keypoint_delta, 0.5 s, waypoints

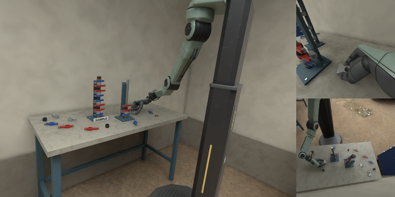R -80 446 1431, -30 79 -54, -87 0 49, 11, tips 19 35 148, 21 77 150, 8 53 88, -13 49 78. Base. Camera 1205, 2 21 98, 100 -9 0

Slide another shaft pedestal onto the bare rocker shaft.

R500480500490499504509499494t502523493i504479493m500500492r500501493
